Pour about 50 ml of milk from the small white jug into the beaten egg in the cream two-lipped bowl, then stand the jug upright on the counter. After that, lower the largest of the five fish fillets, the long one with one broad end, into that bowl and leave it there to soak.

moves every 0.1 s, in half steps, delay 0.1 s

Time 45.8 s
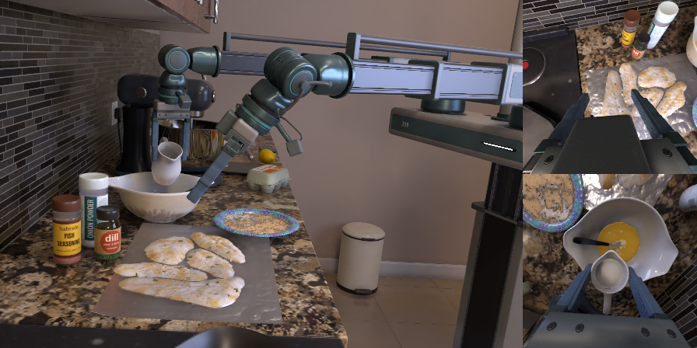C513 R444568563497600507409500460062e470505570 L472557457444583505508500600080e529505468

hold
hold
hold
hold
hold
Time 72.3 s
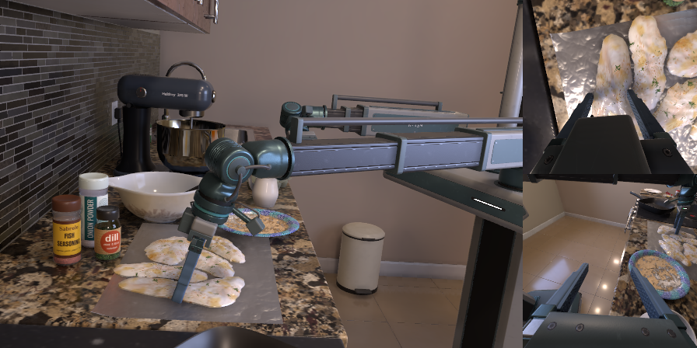C513 R538572585523547415403500474080e550542640 L467603458471596502506500600065e508542469

hold
L502496496498500500497
hold
L502496496498500500497
hold
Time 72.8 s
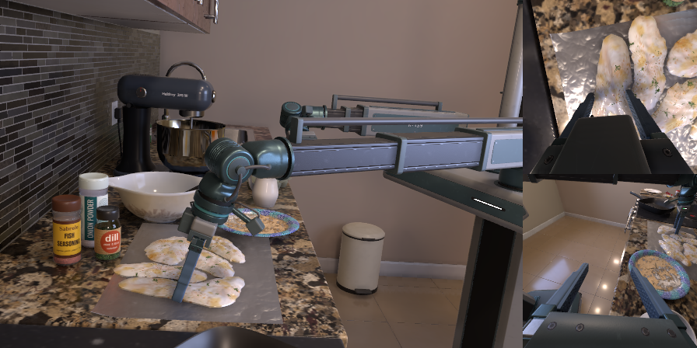C513 R538572585523547415403500474080e550542640 L467603458471596502506500600060e508542468

L502496496498500500497
hold
L502496498500500500497
hold
L500496496498500500497
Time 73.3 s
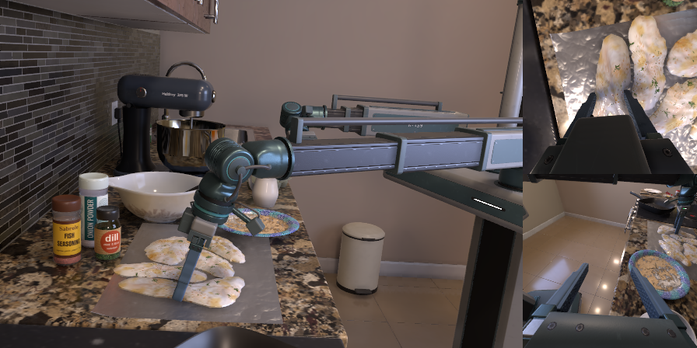C513 R538572585523547415403500474080e550542640 L467603458471596502506499600052e508542468

hold
L502496498498500500497
hold
L502496496498500500497
hold
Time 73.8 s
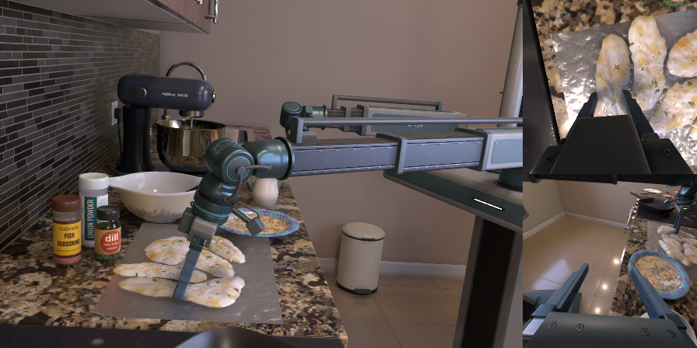C513 R538572585523547415403500474080e549542640 L467603458471596502506499600048e508542468

L502496496498500500497
hold
L502496498500500500497
hold
L502496496498500500497
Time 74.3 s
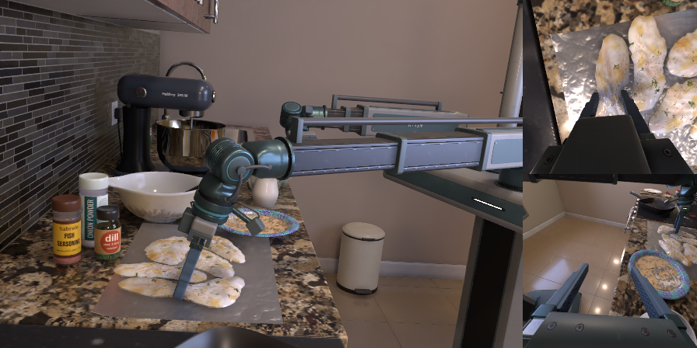C513 R538572585523547415403500474080e549542640 L467603458471596502506499600041e508542468

hold
L500496498498500500497
hold
L502496496498500500497
hold
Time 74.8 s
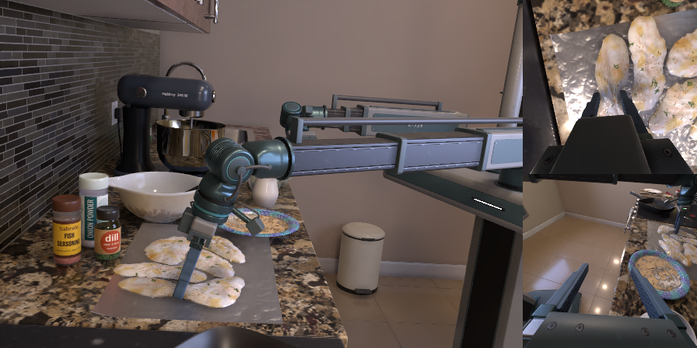C513 R538572585523547415403500474080e550542640 L467603458471596502506500600038e508542468

L502498496498500500497
hold
L502496498500498500497
hold
L502498496498500500497
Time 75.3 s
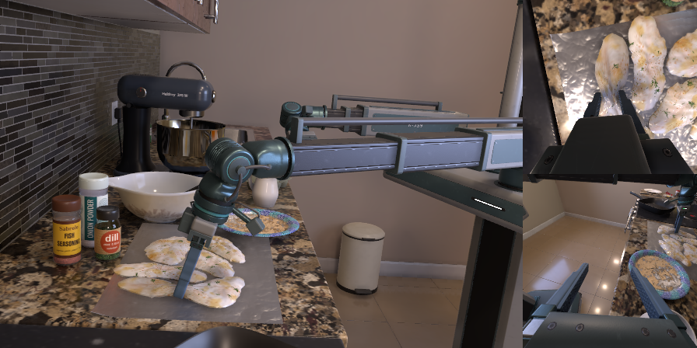C513 R538572585523547415403500474080e549542640 L467603458471596502506499600033e508542468

hold
L500496496498500500497
hold
L502498498500500500497
hold
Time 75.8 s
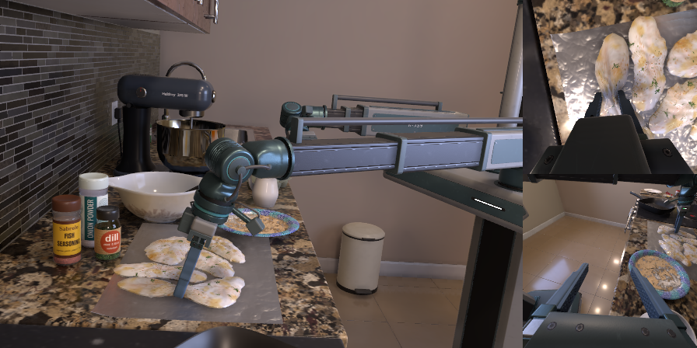C513 R538572585523547415403500474080e549542640 L467603458471596502506500600030e508542468

L502498496498500500497
hold
hold
L502494496500500506500
L502490496499500512500
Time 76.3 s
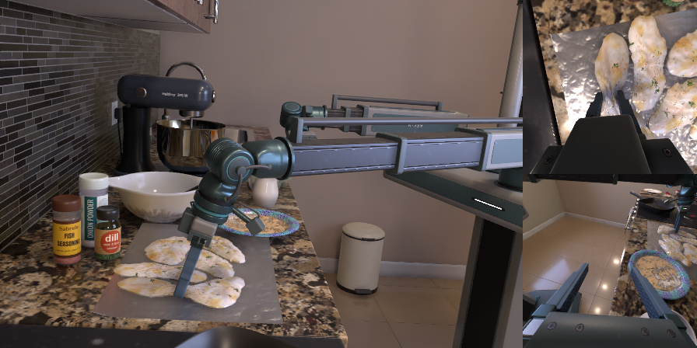C513 R538572585523547415403500474080e549542640 L467603458471596502506500600027e508542468

L504482496499500520497
L506472500500500528500
L510464501502500534497
L514456501501500536500
L516452499501500536497
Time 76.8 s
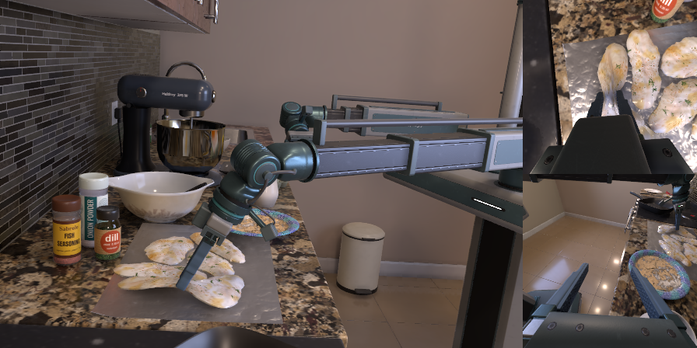C513 R538572585523547415403500474080e550542640 L468598457452588503506500600024e520542468

L518448499501502536500
L524444498501502536497
L526438498503504536500
L528436498503504536497
L528434500503504536500
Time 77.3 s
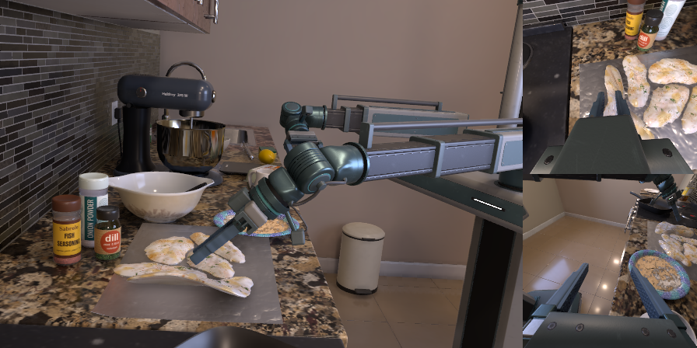C513 R538572585523547415403500474080e550542640 L474585457426567506507500600020e541542468

L524434504504506534497
L514458505501504520500
L504484502499502508497
L500494502500500502500
L502496500500500500497
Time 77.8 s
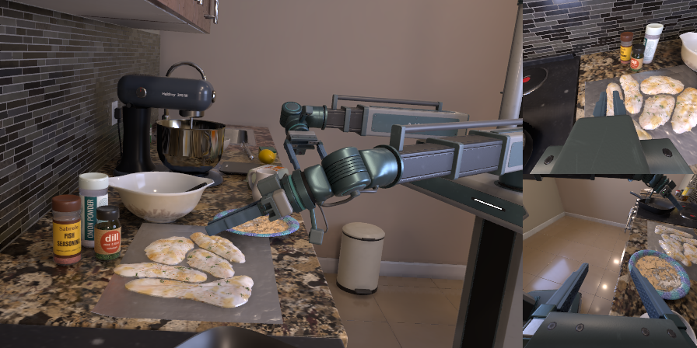C513 R538572585523547415403500474080e549542640 L478573457413548509511500599011e553542467

hold
L502496500500500500497
hold
hold
hold
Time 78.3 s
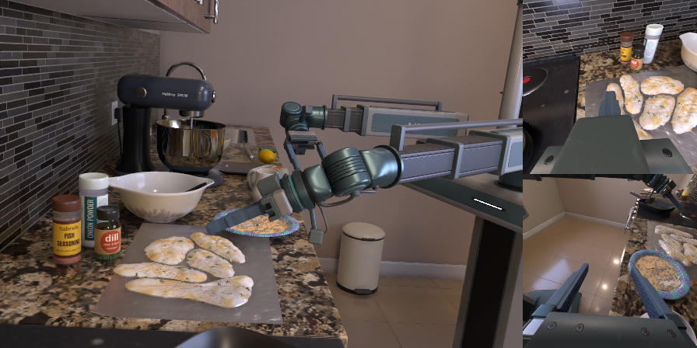C513 R538572585523547415403500474080e549542640 L478573457413548509511500599000e553542466

hold
hold
hold
hold
hold
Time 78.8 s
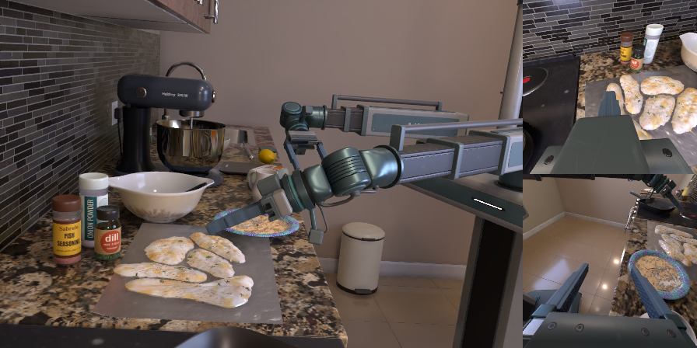C513 R538572585523547415403500474080e550542640 L478573457413548509511500599000e553542466

hold
hold
hold
hold
hold
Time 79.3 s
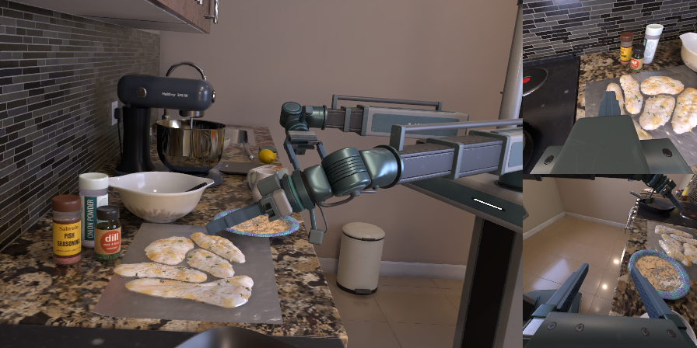C513 R538572585523547415403500474080e550542640 L478573457413548509511500599000e553542466

hold
R502496500 L502494502
R502490500e500494500 L502490502e498494500
R502488502e500490500 L502486502e498490500
R502490502
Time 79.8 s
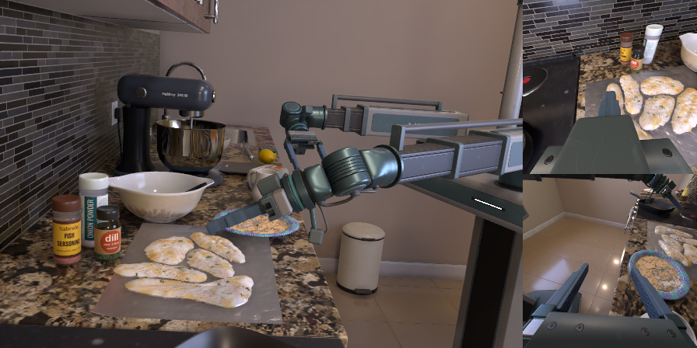C513 R538572585523547415403500474080e550542640 L478573457413548509511500599000e553542467

hold
L500496500
hold
hold
L502504502500500496540
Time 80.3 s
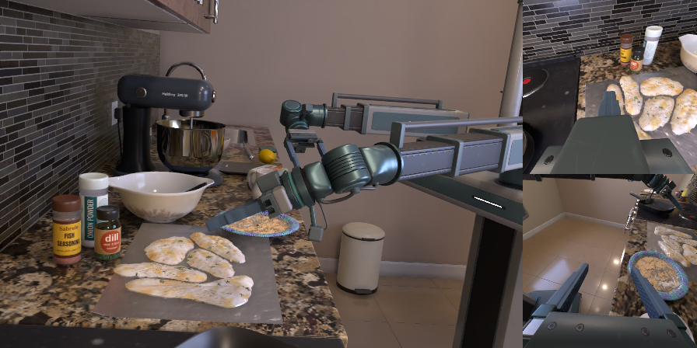C513 R538571585523547415403500474080e549541640 L478572457413548509511500599000e553541467

L500516502499500490540
L498530502497498482540
L496542504498498474540
L493550508498498470540
L493550508496498468540
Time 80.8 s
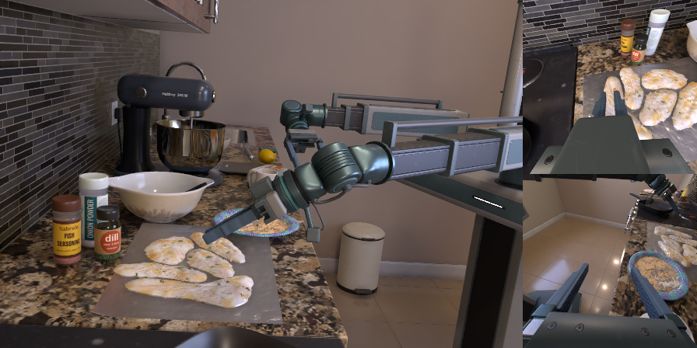C513 R538571585523547415403500474080e549541641 L477578457420559508510500599021e548541467

L494548506496498466535
L496546504496498466500
L496540504498498468500
L496532504498498472500
L496522506498498478500
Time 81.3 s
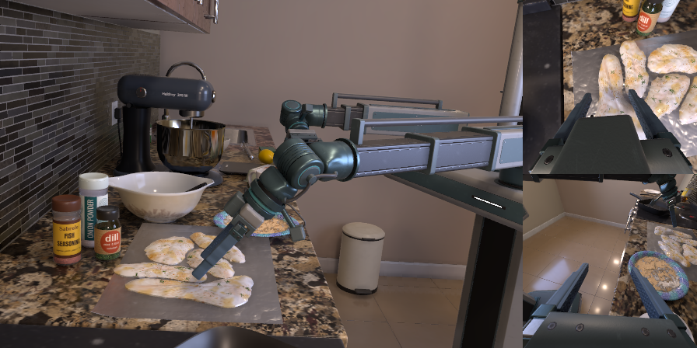C513 R538571585523547415403500474080e550541640 L475592459441581505508500600070e533541469

L500512504499500486500
L502502502501500492500
hold
hold
hold
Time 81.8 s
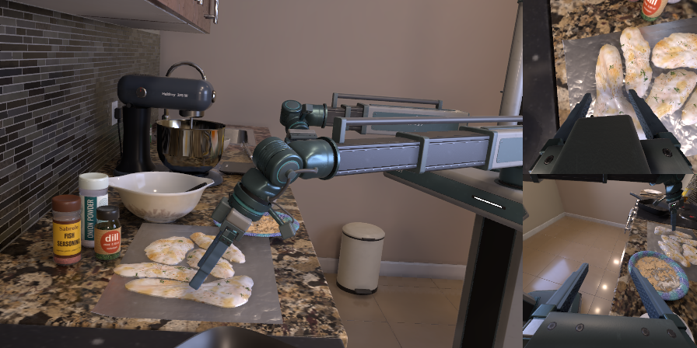C513 R538571585523547415403500474080e550541641 L474596459451587504507500600070e527541470

L502498500498498498497
L502500498498496494500
L500506498501494490500
L500510496501492486500
L500512498499492482500
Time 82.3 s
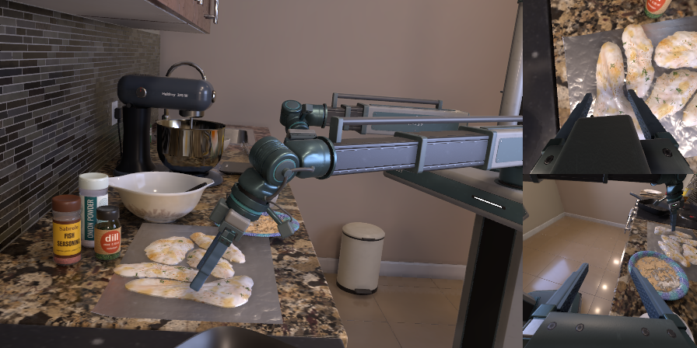C513 R538571585523547415403500474080e550541641 L474597459454589502504500600067e525541470

L500512498499494480500
L500512498500498478500
L500510500500500478500
L500508502500500478500
L500506502499500480500
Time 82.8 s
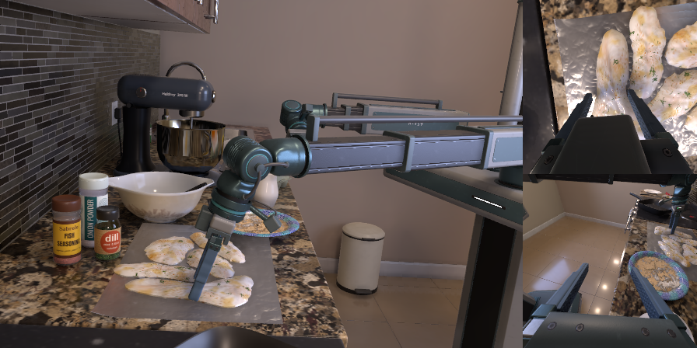C513 R538571585523547415403500474080e550541640 L474602458472596500500500600067e514541470

L500502502499500486500
L502500500501500492500
hold
L502496500
hold
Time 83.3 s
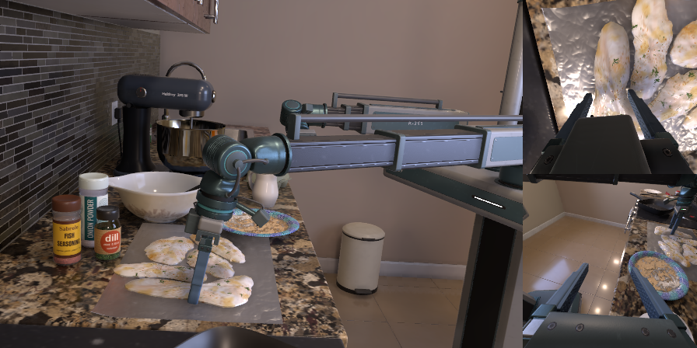C513 R538571585523547415403500474080e550541640 L474603458483599500500500600067e507541470

hold
hold
hold
hold
hold
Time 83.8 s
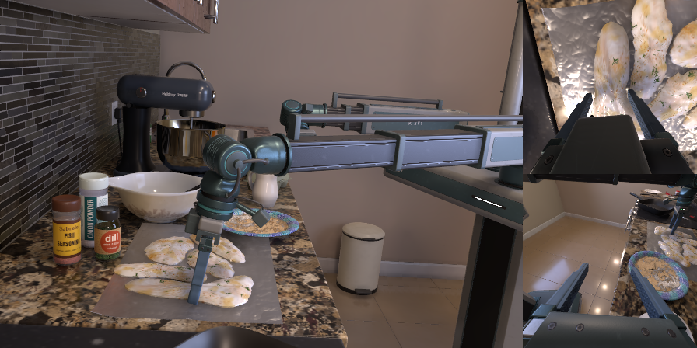C513 R538571585523547415403500474080e550541640 L474603458483599500500500600067e507541470

hold
L502496500498500500497
hold
L502496502500500500500
hold
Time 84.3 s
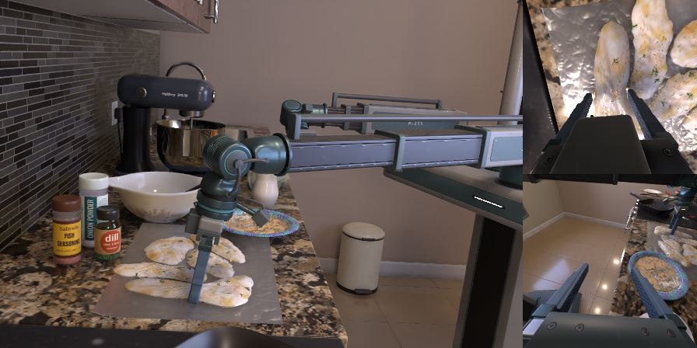C513 R538571585523547415403500474080e550541640 L474603458483599500500500600067e507541470

L502496500500500500497
hold
L502496498500500500497
hold
L500496500498500500497
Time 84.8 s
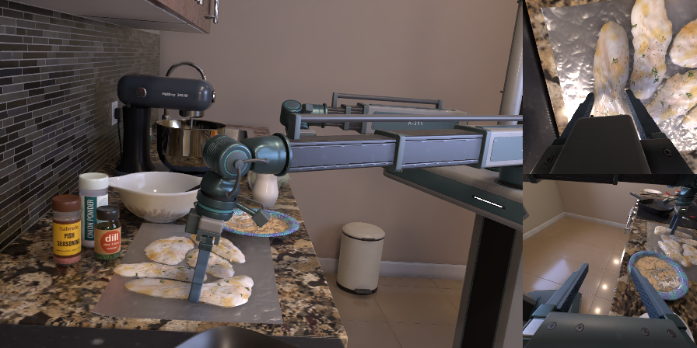C513 R538571585523547415403500474080e550541640 L474603459483599500500500600059e507541470

hold
L502496500500500500497
hold
L502496498500500500497
hold
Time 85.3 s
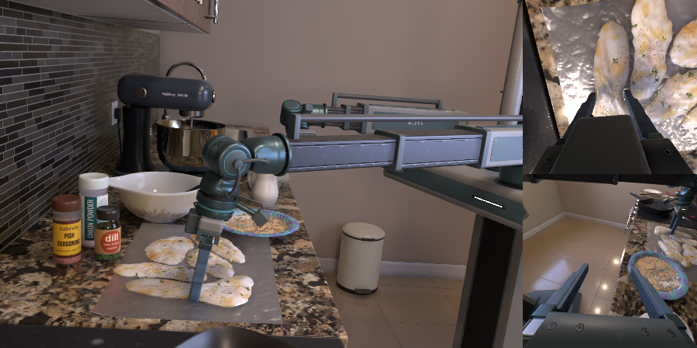C513 R538571585523547415403500474080e550541640 L474603459484599500500500600054e507541470

L502496500498500502497
hold
L502496500500500500497
hold
L500496500500500500497
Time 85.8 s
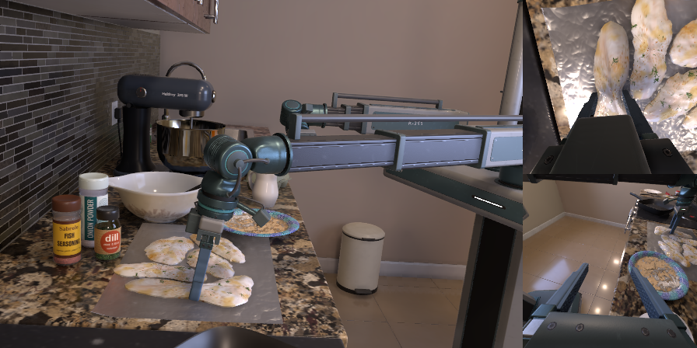C513 R538571585523547415403500474080e550541640 L474603459483599500500500600046e507541470

hold
L502496500500500500497
hold
L502496498498500500497
hold
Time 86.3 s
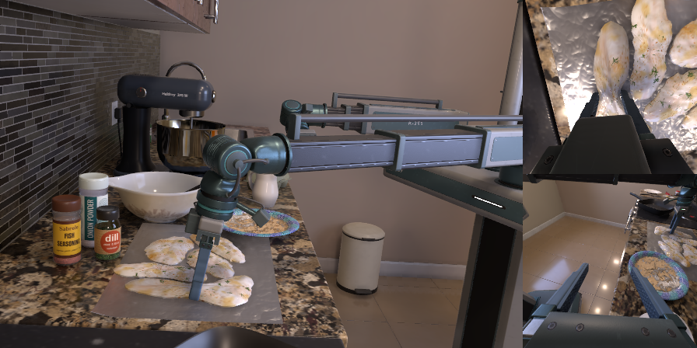C513 R538571585523547415403500474080e550541640 L474603459483599501500499600041e507541470

L500496500500500500497
hold
L502496500500500500497
hold
L502496500498500500497
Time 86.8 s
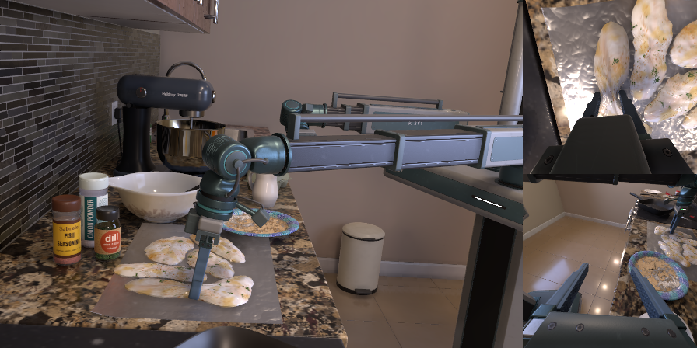C513 R538571585523547415403500474080e550541640 L474603459483599500500500600035e507541470

hold
L502496500500500500497
hold
L502496498500500500497
hold
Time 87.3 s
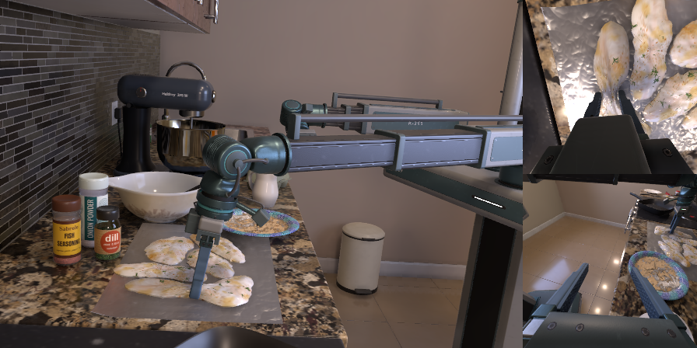C513 R538571585523547415403500474080e550541640 L474603459484599500500500600032e507541470

L500496500498502500497
hold
L502496500500500500497
hold
L502496498500500500497
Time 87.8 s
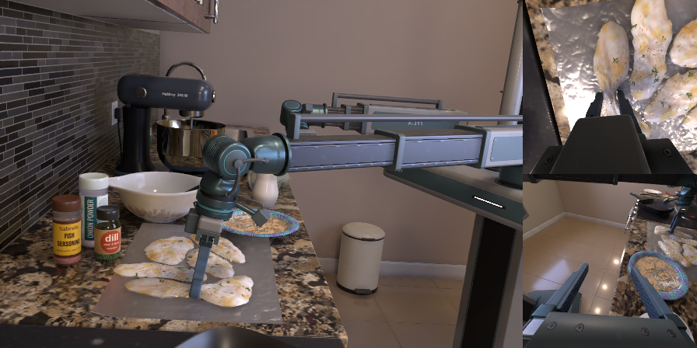C513 R538571585523547415403500474080e550541640 L474603459484599500500500600027e507541470

hold
L502496500500500500497
hold
hold
hold
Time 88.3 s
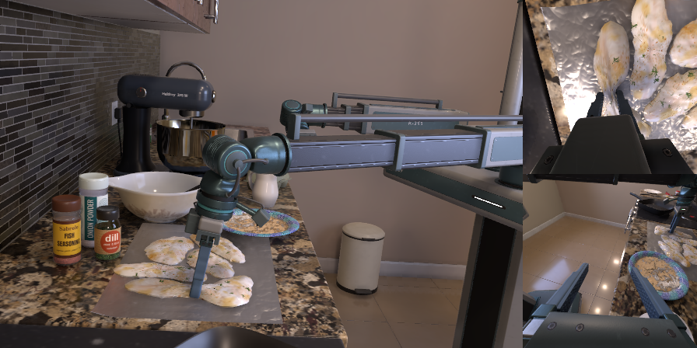C513 R538571585523547415403500474080e550541640 L474603459484599501500499600025e507541470

hold
hold
hold
hold
L500494500500500506500
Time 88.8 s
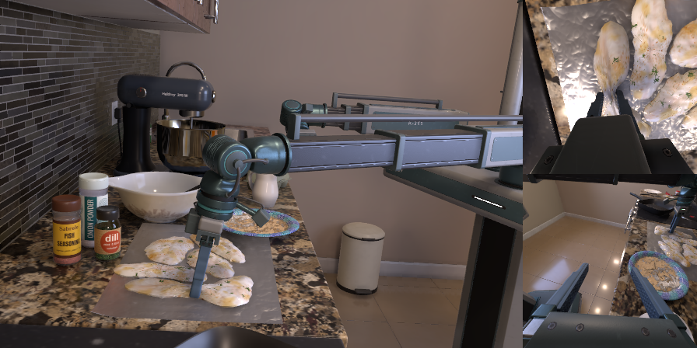C513 R538571585523547415403500474080e550541640 L474603459484599501500499600025e507541470

L500492498499500512497
L502486498499500520500
L504480500498500526500
L506474502500500532500
L506468502500500534500
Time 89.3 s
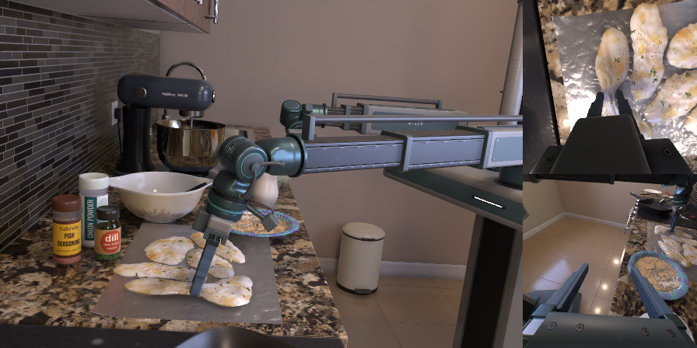C513 R538571585523547415403500474080e550541640 L474601458470595500500500600025e515541470

L508462501499500536497
L510458501499500536500
L514454499499502536497
L520448499499502536500
L524446500501502536497
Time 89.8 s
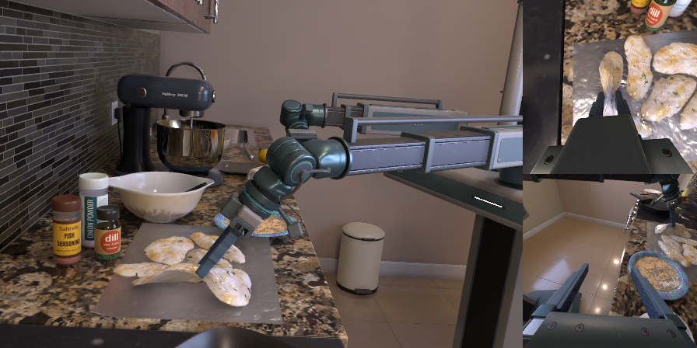C513 R538571585523547415403500474080e550541640 L476592458441581500501500600021e534541472

L526442502502504534500
L530438500499506536497
L530436502499506536500
L526432506502506534500
L521430510502506534500
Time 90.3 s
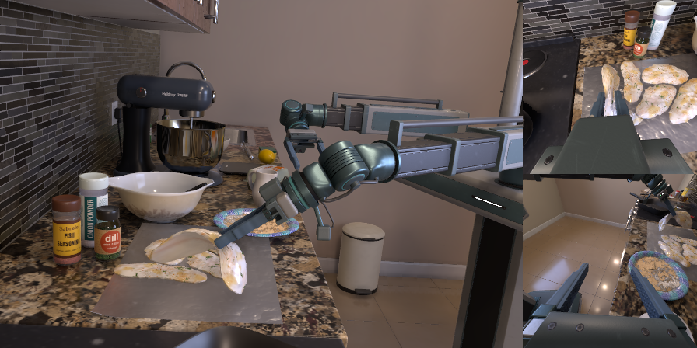C513 R538571585523547415403500474080e550541640 L483577458418557503504500600018e555541471

L517428515504508534497
L514426523504510534500
L510430527504510532500
L508436527504508528500
L507450521502508522500
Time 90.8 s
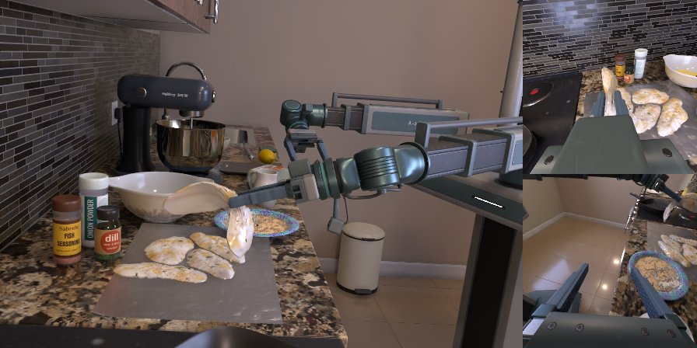C513 R538571585523547415403500474080e549541640 L487560463405529511512500599017e566541472

L505464514501506514500
L501478508501502508497
hold
hold
hold
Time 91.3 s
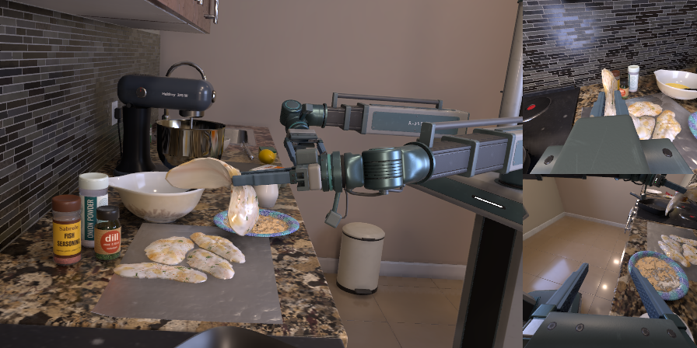C513 R538571585523547415403500474080e549541640 L488553466403518515516500599017e568541472

hold
hold
L504496502500500500497
hold
L504494502
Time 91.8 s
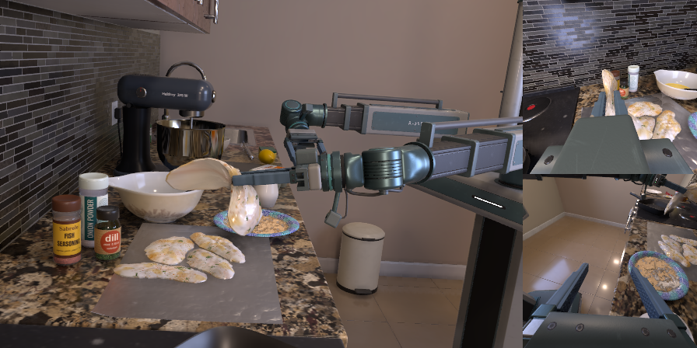C513 R538571585523547415403500474080e550541640 L488553466403518515516500599014e568541472

L504494502
hold
hold
hold
hold
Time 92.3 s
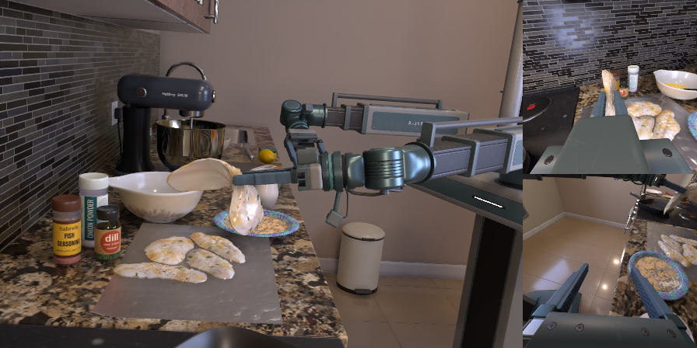C513 R538571585523547415403500474080e549541640 L488553466403518515516500599014e568541473

hold
hold
hold
L503492516500502502500
L502490532500504504500
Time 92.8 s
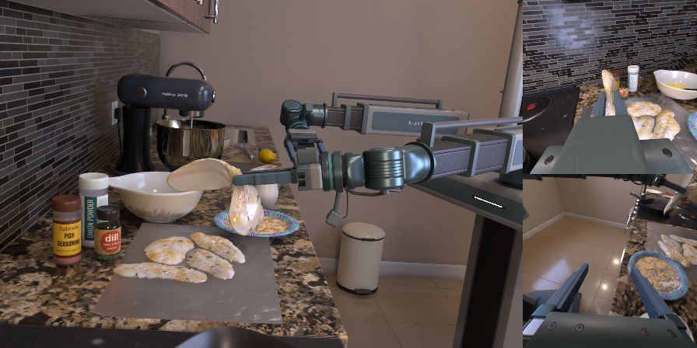C513 R538571585523547415403500474080e549541640 L488553466403518515516500599014e568541473

L498486554502506506500
L497482572502508506500
L492480588501510508500
L487478595501510508500
L483480597501512508500
